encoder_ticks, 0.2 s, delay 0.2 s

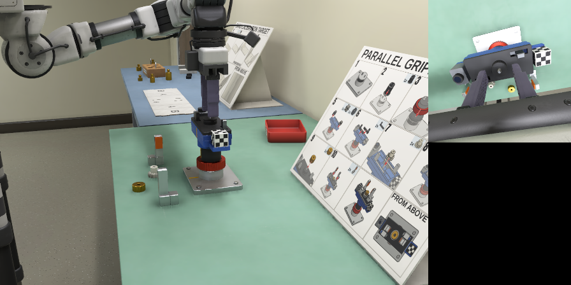R joints -4 100 78 106 76 98 88, 541 -361 156, 0 0 -100, -20 -98 0, 42. Torso joints 567. Base. Camera 178 -1156 367, 40 86 -31, 90 -43 -2
2000,3191,2937,3256,2918,3166,3046,42,567,0,0,2048

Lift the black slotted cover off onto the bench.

1997,3176,2956,3268,2936,3150,3044,42,567,0,0,2048
